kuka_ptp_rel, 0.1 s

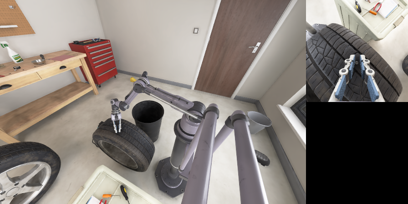R joints 2 78 143 27 107 45, 513 80 674, -28 44 -85, 70 70 13, 15. Camera 36 403 1396, 33 -69 -64, -90 -43 0

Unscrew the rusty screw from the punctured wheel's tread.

PTP_REL {A1 0.06, A2 0.01, A3 -0.49, A4 0.04, A5 0.28, A6 -0.44}
GRIP(21.2)
